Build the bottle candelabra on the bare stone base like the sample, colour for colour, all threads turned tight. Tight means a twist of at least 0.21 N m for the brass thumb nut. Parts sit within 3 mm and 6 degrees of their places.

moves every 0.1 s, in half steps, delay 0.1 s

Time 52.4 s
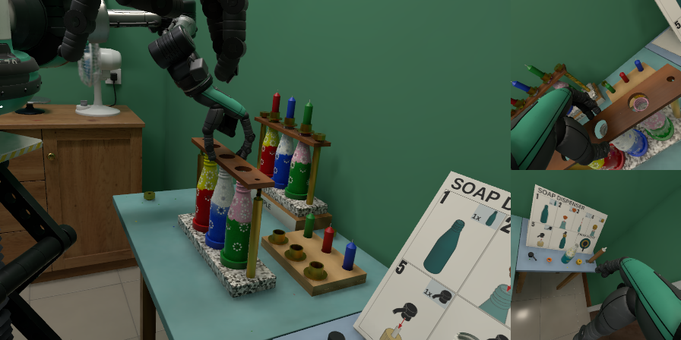C518 R483506325501600501599499487096t515488623i524605624m506606625r490540566l479539559e379465297 L491557437501600502409502459045t515482624i523421626m506423626r490457556l478458551e451494509

hold
hold
L498498500
L498496500
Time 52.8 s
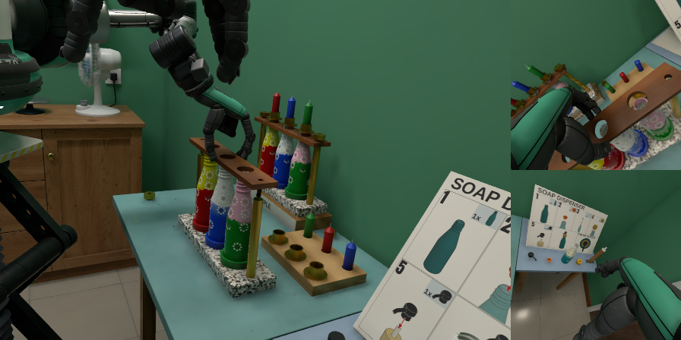C518 R483506325501600501599499487096t515488623i524605624m506606625r490540566l479539559e379465297 L491557437501600502409502459045t516482625i523421626m506424626r490457556l478458551e451494509

L502484501
L507476504
L519482510
L529492516
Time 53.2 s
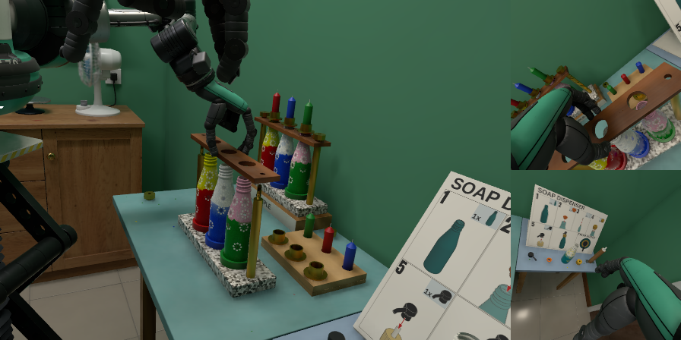C518 R483506325501600501599499487096t515488623i524605624m506606625r490540566l479539559e379465297 L492554438501600502409502459045t516482625i523421626m506424626r490457556l478458551e450493510

L533496517
L526498514
L514498507500500498500
hold
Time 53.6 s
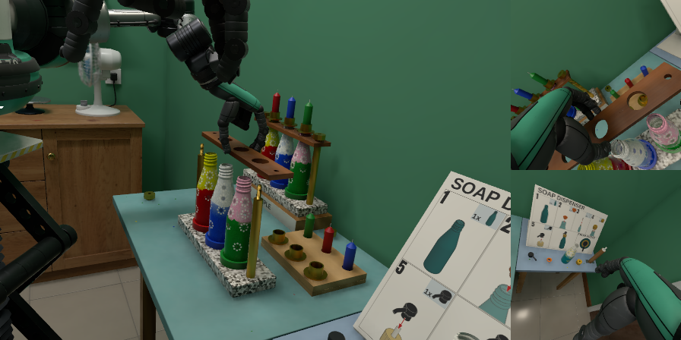C518 R483506325501600501599499487096t515488623i524605624m506606625r490540566l479539559e379465297 L498554441501600502409502459045t516482625i523421626m506424626r490457556l478458551e449494511

L500500500
Lt499477495m500521493
L498500500
L495500497
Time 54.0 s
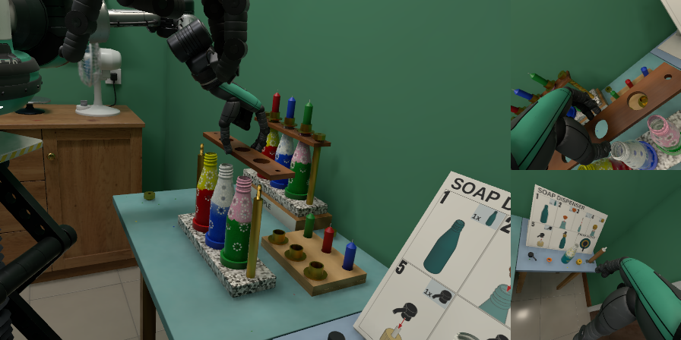C518 R483506325501600501599499487096t515488623i524605624m506606625r490540566l479539559e379465297 L498554441502600502409502459045t516482625i523421626m506424626r490457556l478458551e449494511

L491500496
L488502495
L488502495
L491502496
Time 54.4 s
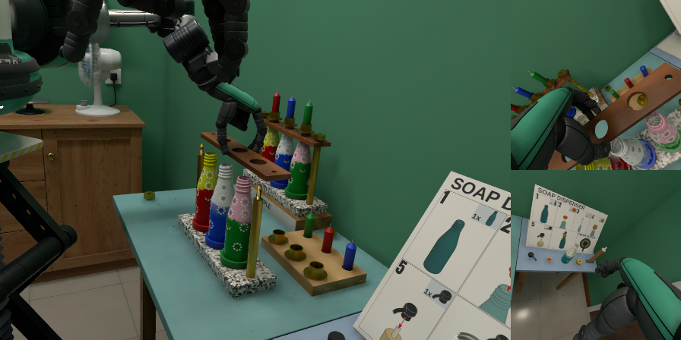C518 R483506325501600501599499487096t515488623i524605624m506606625r490540566l479539559e379465297 L496554440502600502409503459045t516482625i523421626m506424626r490457556l478458551e450494511

L491502496
L491502496
L490502494
L488500495
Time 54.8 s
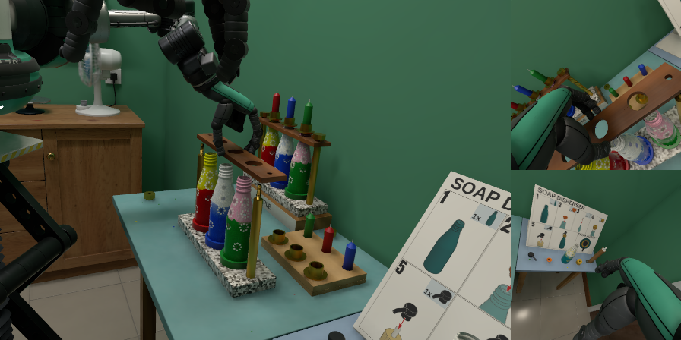C518 R483506325501600501599499487096t515488623i524605624m506606625r490540566l479539559e379465297 L494555439502600502409503459045t515482625i523421626m506424626r490457556l478458551e450494511

L488500495
L491502496e501496498
L491502496e501496498
L491502496500502500500e500496500
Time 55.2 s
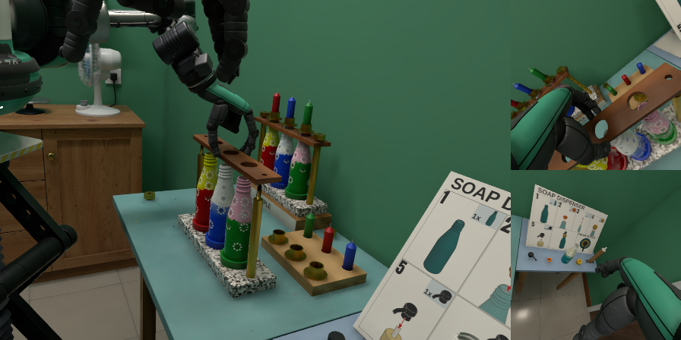C518 R483507325501600501599499487096t515488623i524605624m506606625r490540566l479539559e379465297 L492556438502600502409502459045t515482625i523421626m506424626r490457556l478458551e450494510

L491502496
L493506498
L498508500
L500512500
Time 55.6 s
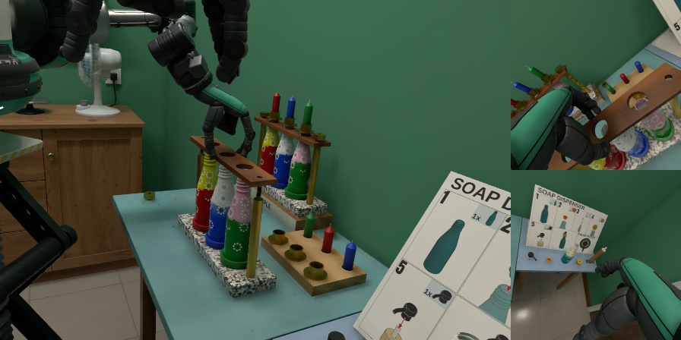C518 R483506325501600501599499487096t515488623i524605624m506606625r490540566l479539559e379465297 L491557438502600502409503460045t515482625i523421626m506424626r490457556l478458551e451494510

L500512500
L500498500t498477495
hold
hold
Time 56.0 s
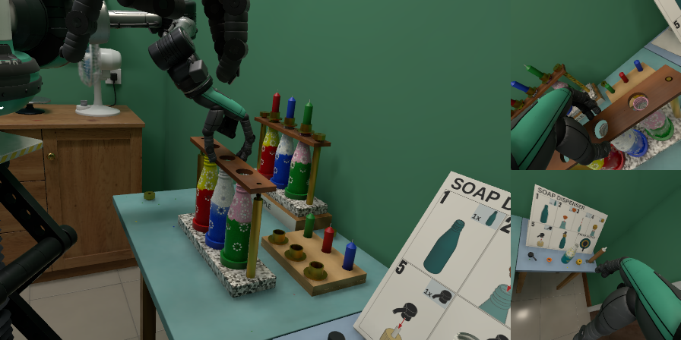C518 R483506325501600501599499487096t515488623i524605624m506606625r490540566l479539559e379465297 L491557437502600502409503460045t515482625i523421626m506424626r490457556l478458551e451494510

hold
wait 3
L500488502
L503476503
L515478511496498499500
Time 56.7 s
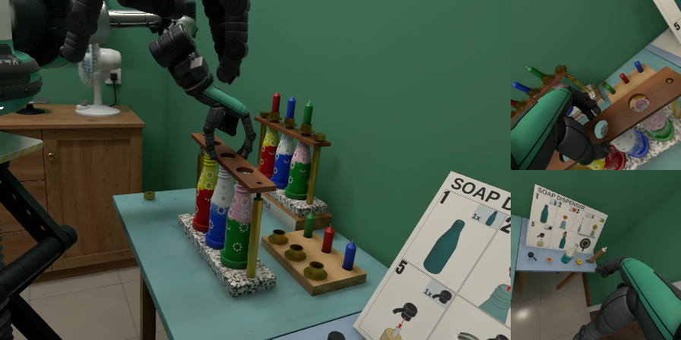C518 R483507325501600501599499487096t515488623i524605624m506606625r490540566l479539559e379465297 L491555438502600502409503460045t515482625i523421626m506424626r490457556l478458551e450494510

L527490516493498498500
L532496521493498498500
L528498520495496497500i500502500m499520494
L518498514t504474494i500504499m499520495
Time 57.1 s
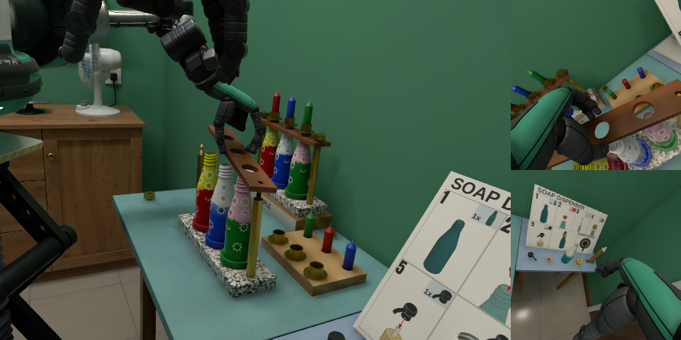C518 R483507325501600501599499487096t515488623i524605624m506606625r490540566l479539559e378465297 L497554440503600497409502458042t512481624i523423626m507424626r490457556l478458551e448494513

L508498506500498498500
hold
L501500504t504481496i500499500m497520494
L499500504t504485497i500497500m497519494
L497500503500494500500t504487498i500496501m498518495
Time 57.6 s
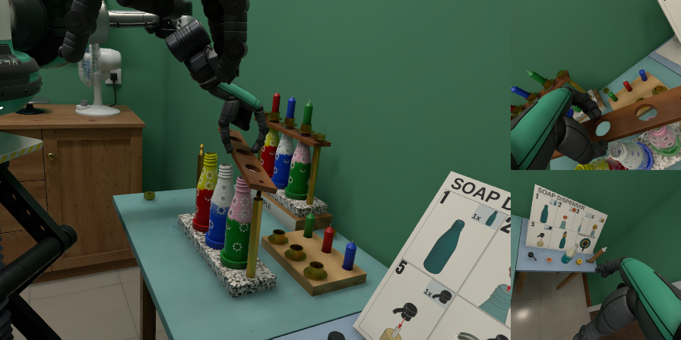C518 R483506325501600501599499487096t515488623i524605624m506606625r490540566l479539559e379465297 L498554441504600497409502459039t512478624i523426625m508423628r490457556l478458551e448494513

L492500502500490500500t504488498i500496501m498517495
L488500501500486500500m498516495
L485500498501484498500i500499500
L483500496503482495500t503485497
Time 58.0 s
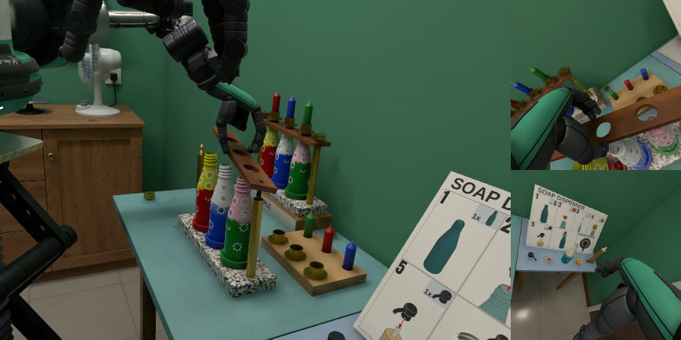C518 R483507325501600501599499487096t515488623i524605624m506606625r490540566l479539559e379465297 L496554440504600496412502453043t513481624i523421626m508425628r490457556l478458551e449495512

L480502495502482493500t504484497i500501500m498516494
L480502495503484489500t504483497m498517494e514496480
L482504494505484486500t504482497i500502500e515492478
L484504496504486484500t504481496
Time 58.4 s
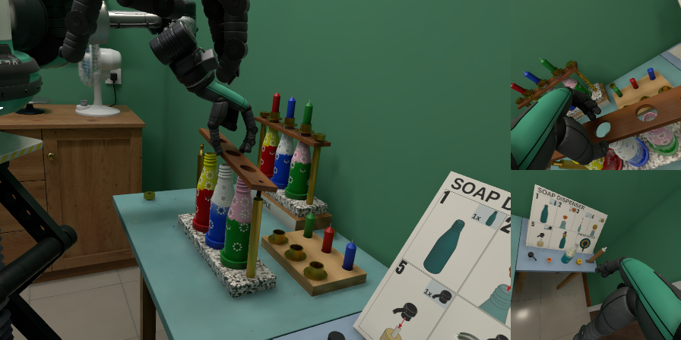C518 R483507325501600501599499487096t515488623i524605624m506606625r490540566l479539559e379465297 L492554439511599499417508444042t513481624i523422626m508425628r490457556l478458551e452494508

L486504495504490484500t504482497
L489506499507494486500t505483497
L494504499505496486500
L496504501505498486500t504484497i500499500m498516494
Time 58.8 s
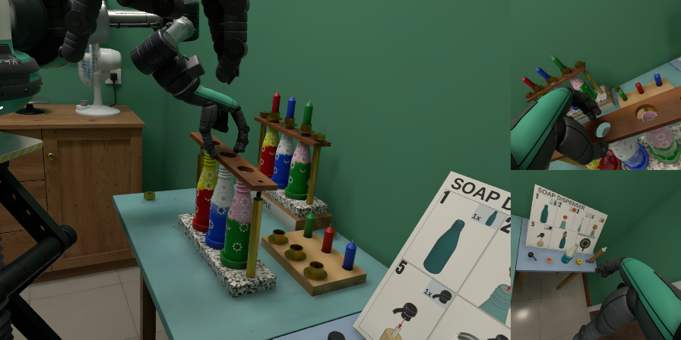C518 R483507325501600501599499487096t515488623i524605624m506606625r490540566l479539559e379465297 L490555438521598503422518441042t513481624i523423626m508425628r490457556l478458551e454495504

L499502502503498489500
L499502502t504485498
L500500502501498498500
L500500502t505483497m498517494
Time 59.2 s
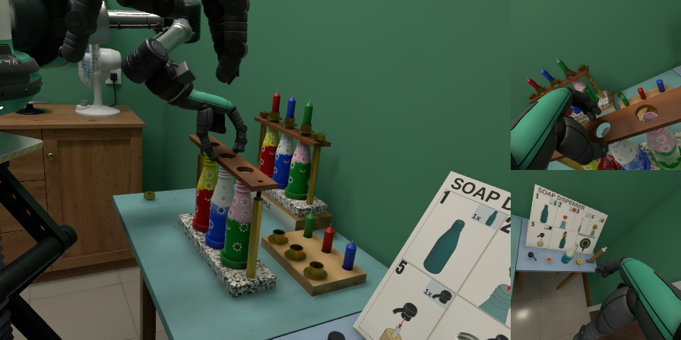C518 R483506325501600501599499487096t515488623i524605624m506606625r490540566l479539559e379465297 L490556437527596504423524441043t512481624i523422626m508425628r490457556l478458551e455495503

hold
hold
L500500502
L500502502498500500500
L500504502496500501500
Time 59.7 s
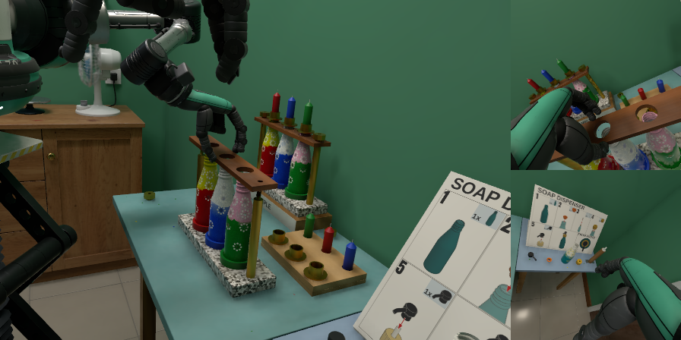C518 R483506325501600501599499487096t515488623i524605624m506606625r490540566l479539559e379465297 L490556438527596505423525441043t512482624i523422626m507425627r490457556l478458551e455495503

L501506504496498501500
L503508503496498501500t505482497i500501500
L502508501496498501500
L500508502
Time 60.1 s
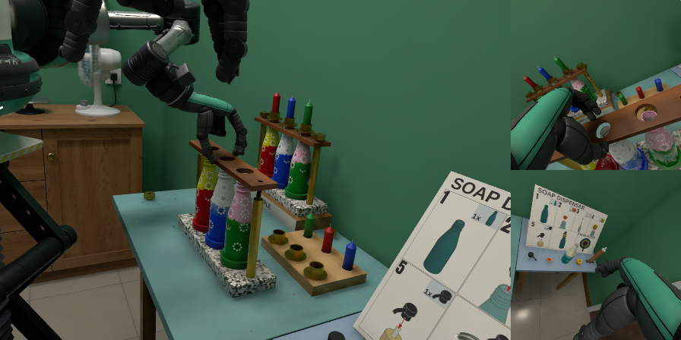C518 R483506325501600501599499487096t515488623i524605624m506606625r490540566l479539559e379465297 L490558438526596501422522441043t512481624i523423626m507425627r490457556l478458551e454496505

L500508502
L500510502
L500512502
L500510502
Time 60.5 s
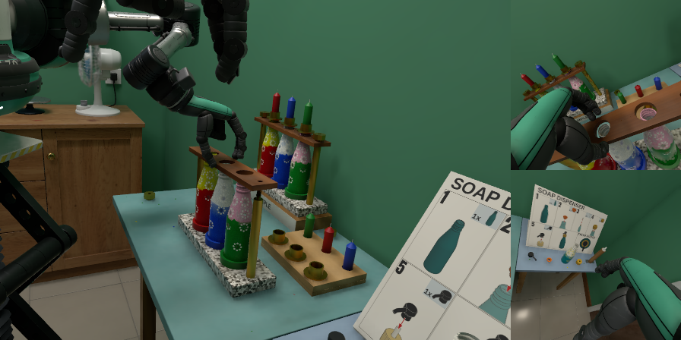C518 R483506325501600501599499487096t515488623i524605624m506606625r490540566l479539559e379465297 L490559438526596501422522441043t512481624i523423626m507425627r490457556l478458551e454497505

L500510502
L500498502500500500500t505483497i500499500
hold
L500496502500498500500
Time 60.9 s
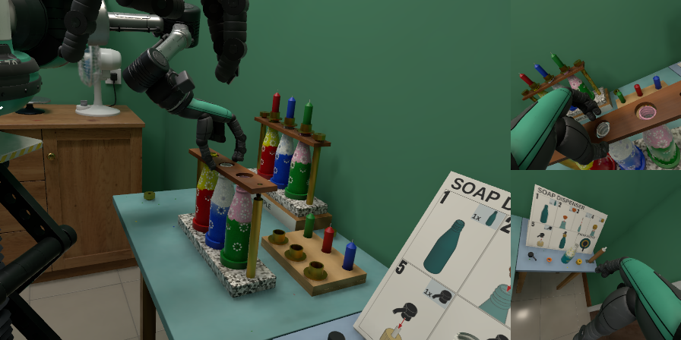C518 R483507325501600501599499487096t515488623i524605624m506606625r490540566l479539559e379465297 L490560438527596501422522441043t513481624i523423626m507425627r490457556l478458551e454498505

hold
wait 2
L500500502
L502504501502500501500
L502508501504502501500
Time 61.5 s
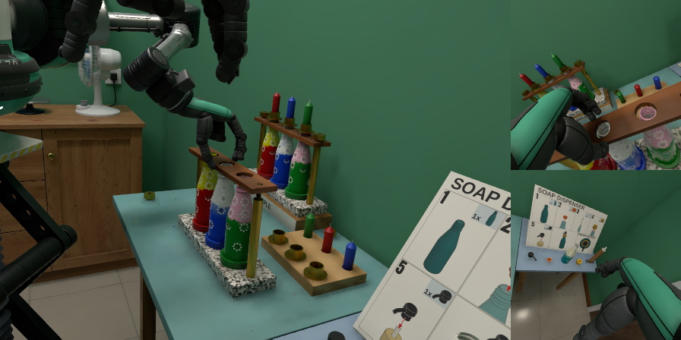C518 R483506325501600501599499487096t515488623i524605624m506606625r490540566l479539559e379465297 L490560438526597501422522442043t513482624i523422626m507425627r490457556l478458551e454498505

L500510500507504502500
L500512500505506503500t505481497i500501500m499517494
L502512500505506503500
L502508501505504503500
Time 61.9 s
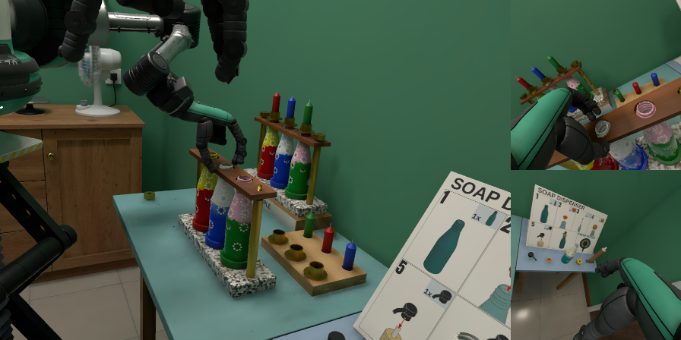C518 R483506325501600501599499487096t515488623i524605624m506606625r490540566l479539559e379465297 L490562438524597503419522446042t515481625i523423626m507425627r490457556l478458551e454498504

Lt502482497
hold
Lt501484497i500499500
hold
Lt500490499m499510497
Lt500498500i500501500m500502500
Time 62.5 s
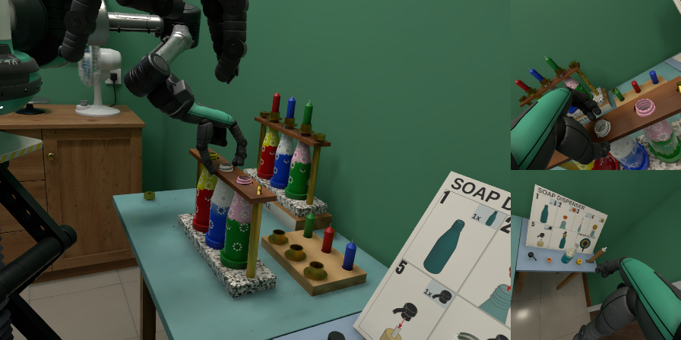C518 R483506325501600501599499487096t515488623i524605624m506606625r490540566l479539559e379465297 L490563438524597505418522447043t515482625i523422626m507426627r490457556l478458551e454498504

L500500500t500501500i500499500m500499500
Lt500501500m500498500
L500498500t500502500i500497500m500497500
L502496500t500502500i500497500m500496500
L500488500t501507500i500493500m500491499r500502502l500501502
L500472500t501505500i500496500m499493499r500501503l501502503
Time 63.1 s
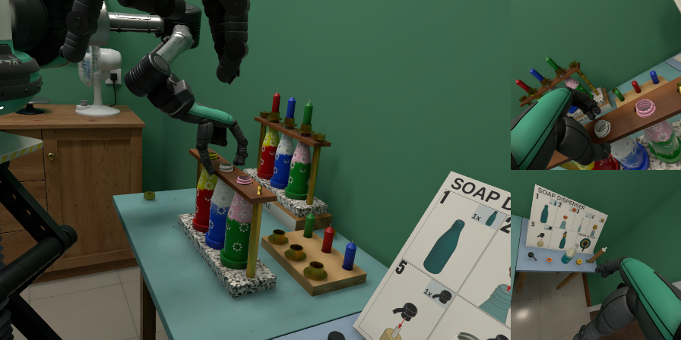C518 R483506325501600501599499487096t515488623i524605624m506606625r490540566l479539559e379465297 L490562438524597505418522447048t515485625i523420626m507423627r490457556l478458551e454498504

L504456501500502500500i500499500m499496499r500500505l501502506
L512452499503508503500m499500499r500501506l500500504
L528458497505512505500t500500499i501502500m500501499r500501503l500500502e493472506
L550472494506516507500m500501499r500500502l500500502e496474499
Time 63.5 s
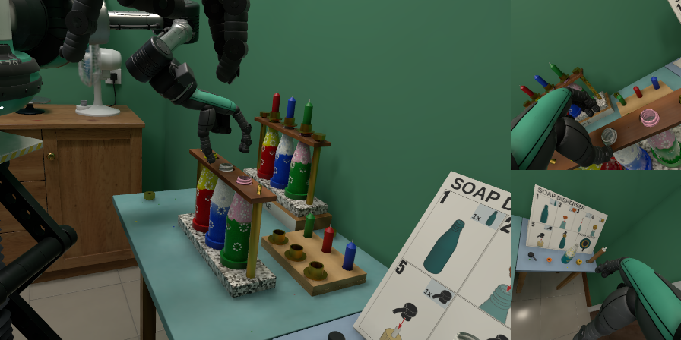C518 R483506325501600501599499487096t515488623i524605624m506606625r490540566l479539559e379465297 L492554438523597505416522450058t515489625i523417626m506417626r490459562l478460557e453493506

L568488493506518509500r500500502
L581504494509522510500
L588518497511526512500r500500502l500500501
L591526502513528511500r500500502l501500501
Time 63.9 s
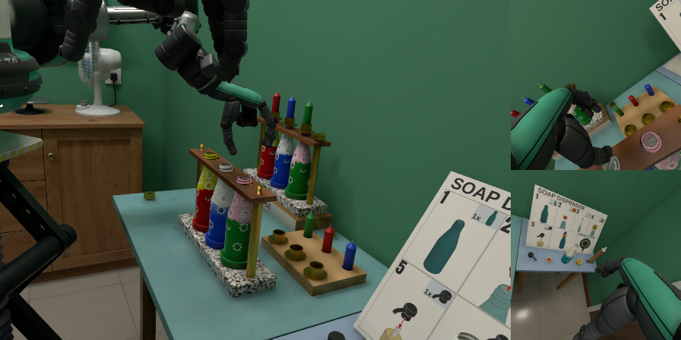C518 R483506325501600501599499487096t515488623i524605624m506606625r490540566l479539559e378464297 L506553436517598508409518463057t515489624i524418626m506418625r490459564l478460558e453492505

L589534509513528511500e510508483
L584538516515530509500r500501501e509506485
L580540524515530509500
L576542533516530506500
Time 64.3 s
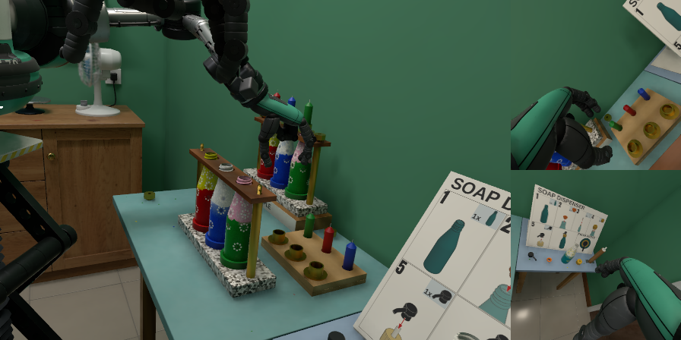C518 R483507325501600501599499487096t515488623i524605624m506606625r490540566l479539559e379465297 L524560439511598515402513485057t515489624i524418626m506418625r490460566l479460559e455494501

L572548542516530506500
L568552549518532506500
L562556553518532506500
L557560556517532504500
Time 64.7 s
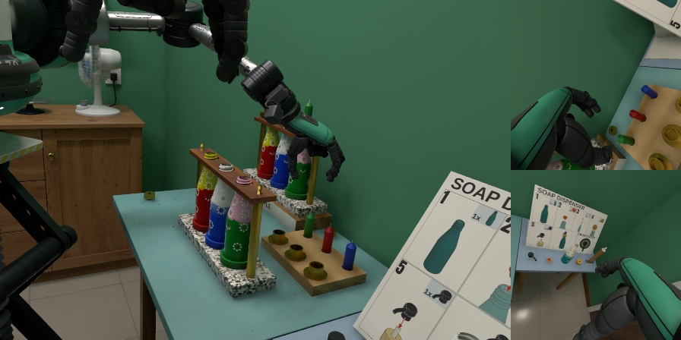C518 R483506325501600501599499487096t515488623i524605624m506606625r490540566l479539559e379465297 L539569448510596525401508508057t515489624i524418626m506418625r490460566l479460559e456499500

L551566555519530503500e504524491
L542570553517528502500e507524486
L536570545516526500500
L525574535515524501500
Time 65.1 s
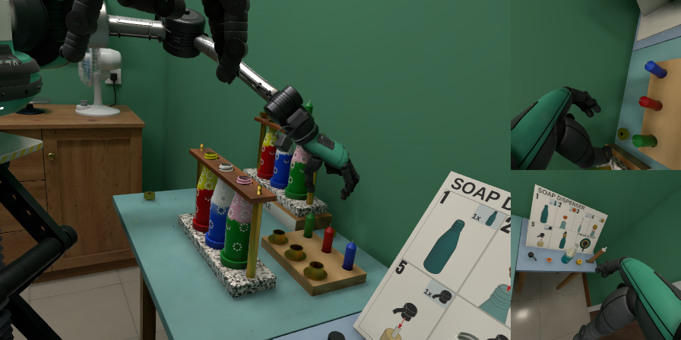C518 R483506325501600501599499487096t515488623i524605624m506606625r490540566l479539559e378465297 L549582459513593534404503529057t515489624i524418626m506418625r490460566l479460559e458504497

L516572525512520499500
L510564514510516498500
L504548507508512498500
L500524502
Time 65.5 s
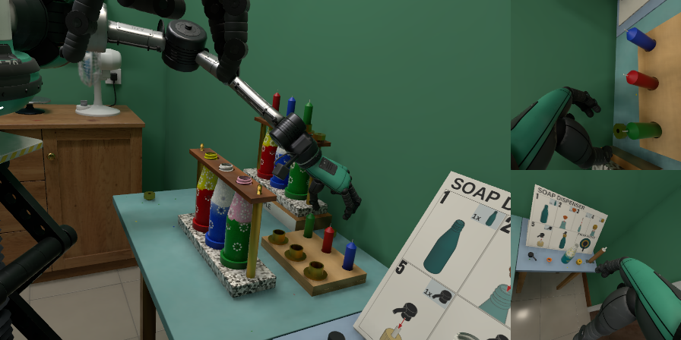C518 R483506325501600501599499487096t515488623i524605624m506606625r490540566l479539559e379465297 L553596463519590540409501542057t515489624i524418626m506418625r490460566l479460559e458512494

hold
hold
L500500500
hold
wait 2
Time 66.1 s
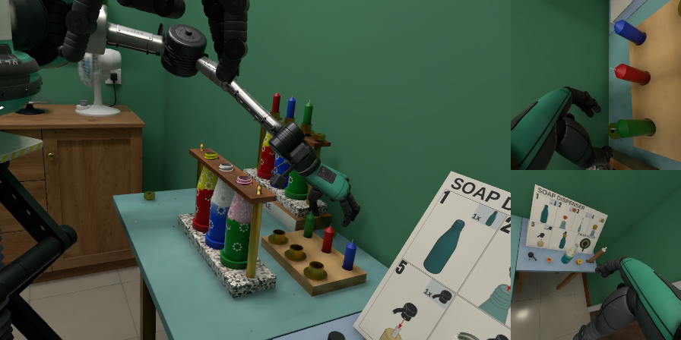C518 R483506325501600501599499487096t515488623i524605624m506606625r490540566l479539559e379465297 L553598464520589540410501543057t515489624i524418626m506418625r490460566l479460559e458512494

hold
L498500500
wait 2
L500500500
hold
Lt500498501i500502500m500502500
L500502502t500495501i500505500m500505500
L503506505
L504508507t499495500i500505500m500505500
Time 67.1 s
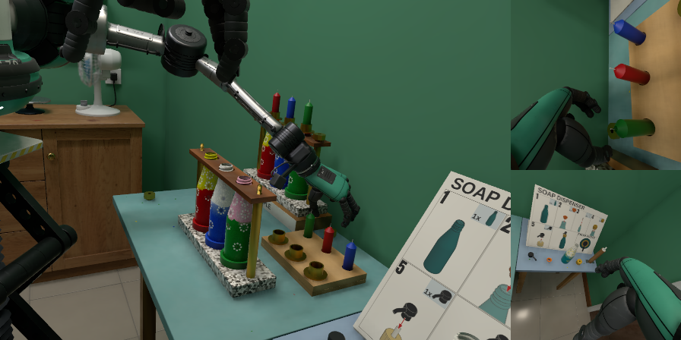C518 R483506325501600501599499487096t515488623i524605624m506606625r490540566l479539559e379465297 L553598464520589540410501543051t516486625i524421626m506421625r490460566l479460559e458513493

L505508505t499496500i500504500m500504500
L505508505500502502500t500498500i500502500m500501500
L503508505t501490498i499506499m500505499r500500498l500500499
L503508505t500497500i500502500m500502500r499500500l500501501
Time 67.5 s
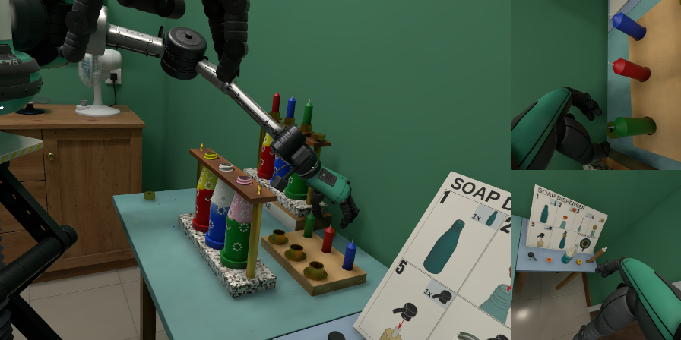C518 R483506325501600501599499487096t515488623i524605624m506606625r490540566l479539559e379465297 L554600465519590540410500544042t515482625i524425626m506424625r490460566l479460559e459514492

L503510505t499500500i500499500m500501500
L503510503t500504500i500498500r500500501
L501510506t500502500
L503510503
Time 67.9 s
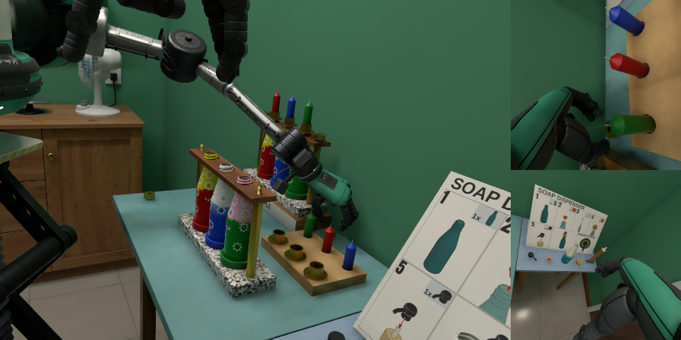C518 R483506325501600501599499487096t515488623i524605624m506606625r490540566l479539559e379465297 L555603466519590540410500544039t515480624i524426625m506426625r490460566l479461560e459516491

L500510502
L500510500
L500512500
L500512500
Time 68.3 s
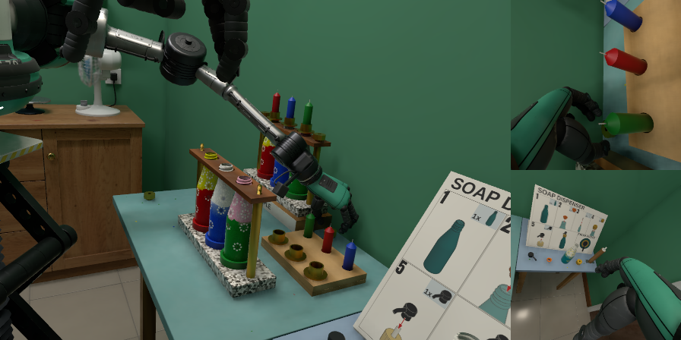C518 R483506325501600501599499487096t515488623i524605624m506606625r490540566l479539559e379465297 L555605467519590540410500544040t515481624i524426625m506426625r490460566l479461560e459518490

L500512500
L500510500
L500510500
L500510500
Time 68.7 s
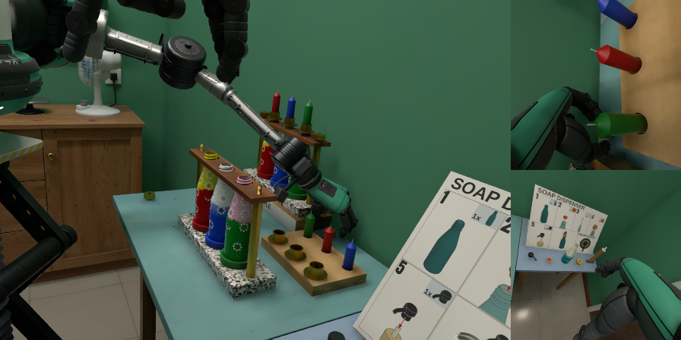C518 R483506325501600501599499487096t515488623i524605624m506606625r490540566l479539559e379465297 L555607466519590540410500544040t515481624i524426625m506426625r490460566l479461560e459519489

hold
L500502500
Li500499500
hold
Lt500496500i500502500m500503500
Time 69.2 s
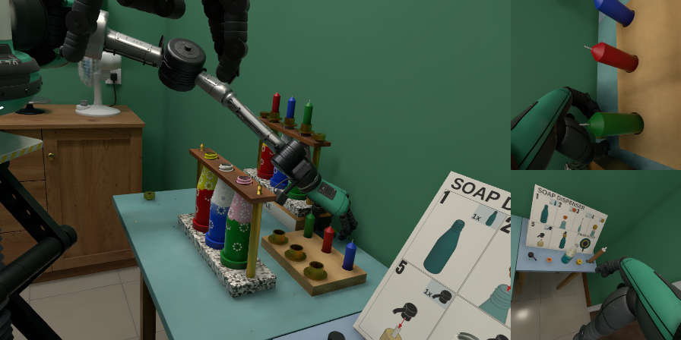C518 R483506325501600501599499487096t515488623i524605624m506606625r490540566l479539559e379465297 L555609467519590540410500544040t515481624i523426625m506426625r490460566l479461560e458520488

Lt500491500i500508500m500509500
Lt500489500i500511500m500511500
Lt500498500i501500500m500501500
Lt500493498i500502499m500502499r500499499l500499499
Lt501489497i499503499m500503498r500500497l501500497
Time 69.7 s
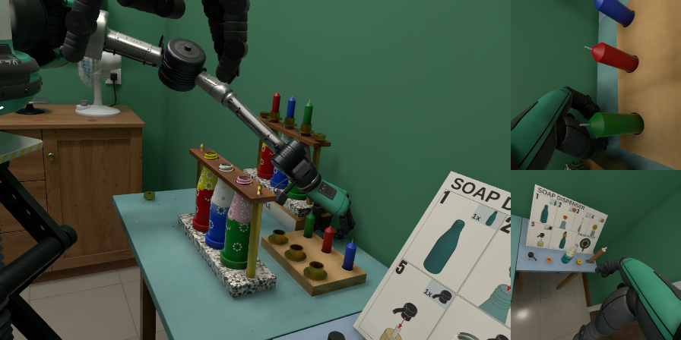C518 R483506325501600501599499487096t515488623i524605624m506606625r490540566l479539559e379465297 L555609467519590540410500544026t515474625i524432625m506433625r490460566l479461560e458520488

L500496500t501489497i499505499m500506498
L500482500i499505499r500500497l501500497
L498466499r500500497l501500497e502470516
L491450488t500492498r500500497
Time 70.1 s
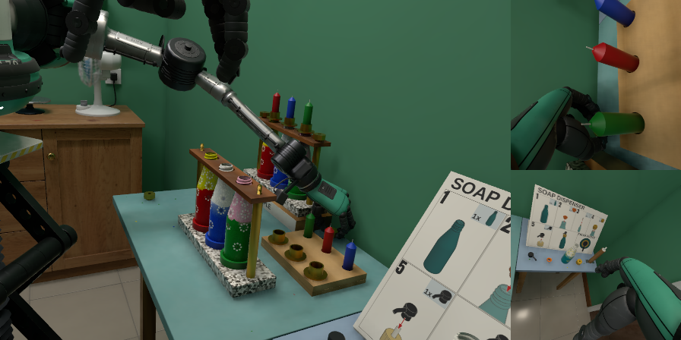C518 R483507325501600501599499487096t515488623i524605624m506606625r490540566l479539559e379465297 L555606466519590540410500544022t515470624i523432625m506434625r490460563l479461556e459517490

L483442480i500505499r500500497l500500498
L483438480498502500500t500491498r500500497l500500498
L485438483498504500500t500489497i500506499m500506498l500500498
L482434478500506500500t501488497r499499498l500499498
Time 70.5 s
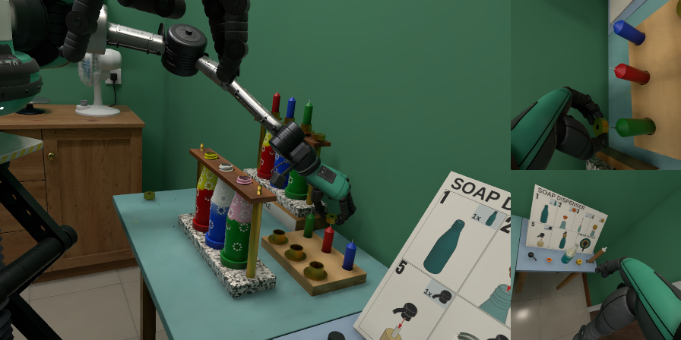C518 R483506325501600501599499487096t515488623i524605624m506606625r490540566l479539559e379465297 L552596463520590540410500544022t515471624i524433625m507434625r491460559l479461554e458511495

L473430467500508500500t501487497i499507499m499507498e495454522
L461428452500512502500t501486496i499507498
L450428438500514502500i499508498r500499499l500499499
L442434426500514500500
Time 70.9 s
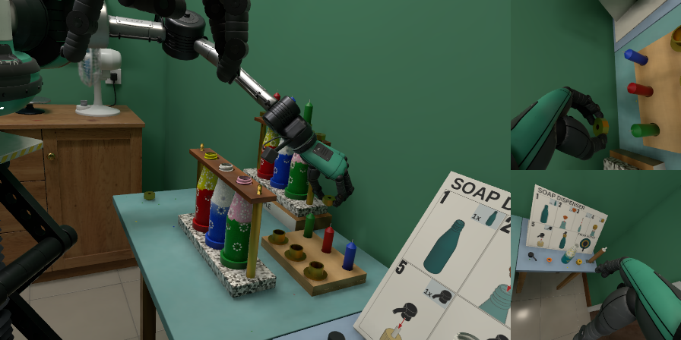C518 R483506325501600501599499487096t515488623i524605624m506606625r490540566l479539559e379465297 L547582457522590538413500550022t515470624i524433625m506435625r490460558l479460552e456502500

L440438422500516500500e494466508
L437444419500516502500r500499499l500499499e498466499
L434446417500516502500e500468492
L434450415500516502500e501468487
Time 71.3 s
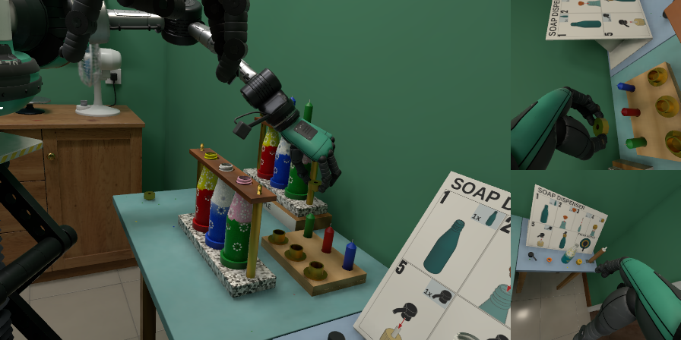C518 R483507325501600501599499487096t515488623i524605624m506606625r490540566l479539559e379465297 L533568439527590535420500560021t515470624i524433625m506435625r490458556l478459551e455493502

L436448415500516500500e502466483
L434452417500516500500
L434452417500516502500
L437458421500514502500
